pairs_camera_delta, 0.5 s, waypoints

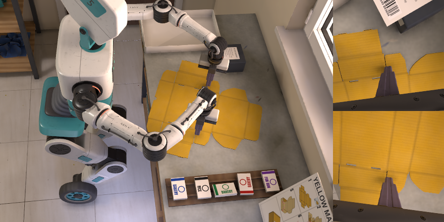R 136 89 1856, -7 55 83, 97 23 -7, 0. L 199 -133 2009, -8 55 83, 97 23 -6, 0. Base. Camera 1613, 7 -55 -83

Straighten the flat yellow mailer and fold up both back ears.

R: position x=+20 y=+10 z=+22 rotation rx=+0.5 ry=-3.5 rz=-5.3 | L: position x=-9 y=+6 z=+23 rotation rx=+0.4 ry=-3.3 rz=-5.2 | base forward=+0 left=+0 turn_left=+0.0
